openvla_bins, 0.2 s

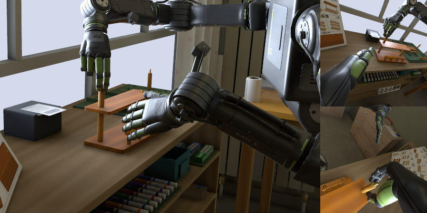R -152 -58 1345, -4 98 21, 15 21 -97, 24, tips 15 27 124, 23 66 126, 6 67 126, -10 40 66, -21 39 60. L 31 34 1090, 32 38 87, 92 8 -38, 30, tips 56 -104 74, 27 -144 97, 4 -154 102, -18 -145 97, -40 -123 85. Base. Camera 469, 6 -96 -26

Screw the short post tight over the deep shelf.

127 128 127 128 89 118 39 128 132 128 128 125 128 128 124 128 128 128 128 128 128 128 128 128 127 128 128 128 79 128 128 128 128 128 128 128 128 128 128 128 128 128 128 128 128 128 128
